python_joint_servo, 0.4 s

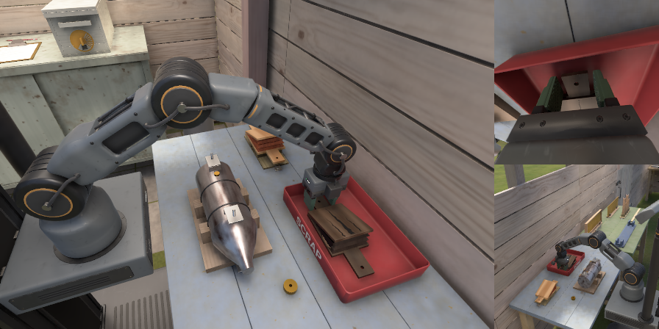R joints 9 51 70 2 58 81, 626 -84 26, 0 3 -100, 100 -3 0, 52. Torso joints 429. Camera 290 -488 564, 24 73 -64, 95 -32 -1
arm.servo_j([0.158, 0.896, 1.229, 0.035, 1.019, 1.422])
arm.gripper.move(0.052)
torso.move(0.429)

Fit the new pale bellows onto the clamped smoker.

arm.servo_j([0.126, 0.785, 1.223, 0.033, 1.133, 1.450])
arm.gripper.move(0.056)
